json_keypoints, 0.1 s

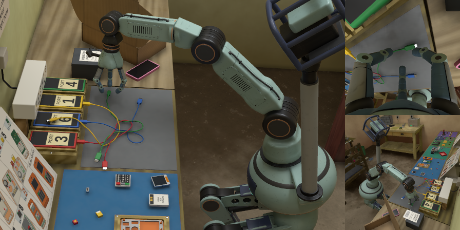R 599 -158 43, 0 15 -99, -84 -53 -8, 49, tips 0 -32 147, 28 16 147, -28 16 146. Base. Camera 556 1529 1227, -9 -79 -61, -99 5 9
{"arm": {"points": [599.0, -175.3, 161.9, 628.0, -139.5, 45.8, 570.0, -176.2, 40.5], "thumb": [0.0, -32.5, 146.7], "index": [28.1, 16.4, 146.6], "middle": [-28.1, 15.8, 146.5]}, "base": [0.0, 0.0, 0.000]}

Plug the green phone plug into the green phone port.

{"arm": {"points": [599.8, -177.1, 157.4, 631.0, -143.2, 41.3, 570.7, -176.0, 36.0], "thumb": [0.0, -32.5, 146.3], "index": [27.9, 16.1, 146.5], "middle": [-28.5, 15.9, 146.5]}, "base": [0.2, 0.0, 0.000]}
